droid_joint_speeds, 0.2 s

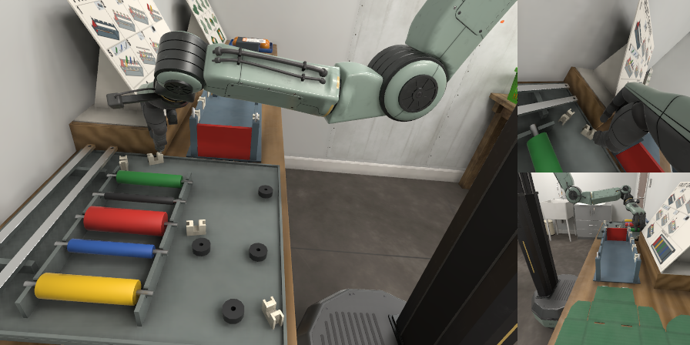R joints -5 18 80 -45 -80 68, 678 -91 935, 9 -18 -98, 45 -87 20, 10, tips 20 35 149, 21 77 150, 8 52 89, -13 48 80. Torso joints 781. Base. Camera 485 516 1268, -4 -83 -55, -100 0 8

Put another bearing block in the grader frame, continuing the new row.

[0.00, 0.00, -0.07, -0.01, 0.05, 0.05, 0.91, 0.000, 0.000, 0.000, 0.000, 0.000, 0.000, 0.000, 0.000, 0.000, 0.000, 0.000, 0.000, 0.000, 0.000, 0.000, 0.00]
